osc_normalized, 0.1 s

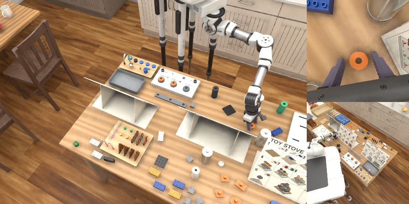R 856 -159 856, 28 7 -96, 24 -97 0, 58. Base. Camera 1220 -980 2249, -51 25 -82, 53 84 -8

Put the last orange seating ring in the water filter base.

[0.000, 0.000, 0.000, 0.000, 0.000, 0.000, 0.67, 0.000, 0.000, 0.000]
